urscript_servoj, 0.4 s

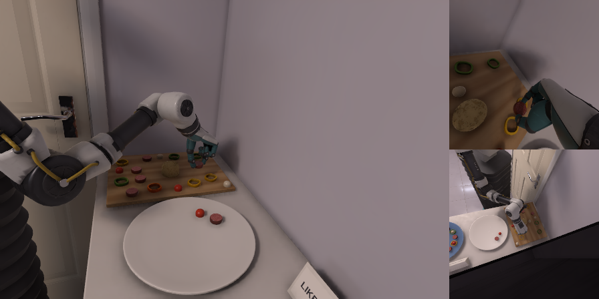R joints 19 9 95 0 -77 13, 539 -305 78, 0 0 -100, 97 -23 0, 16, tips 15 24 124, 15 67 125, 7 44 67, -10 40 60, -22 41 54. Torso joints 438. Base. Camera -52 -700 432, 82 43 -39, 50 -86 11
servoj([0.3344, 0.1516, 1.6518, 0.0033, -1.3490, 0.2297])
rq_move(212)
set_thumb([0.015, 0.024, 0.124])
set_index([0.015, 0.067, 0.125])
set_middle([0.007, 0.044, 0.067])
set_ring([-0.010, 0.040, 0.060])
set_little([-0.022, 0.041, 0.054])
set_torso([0.438])
set_base([0.000, 0.000, 0.0000])

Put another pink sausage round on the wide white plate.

servoj([0.1271, 0.4105, 1.8320, 0.0883, -1.3836, 0.5583])
rq_move(251)
set_thumb([0.015, 0.029, 0.123])
set_index([0.015, 0.063, 0.125])
set_middle([0.007, 0.044, 0.066])
set_ring([-0.010, 0.041, 0.059])
set_little([-0.021, 0.040, 0.054])
set_base([0.000, 0.000, -0.0001])
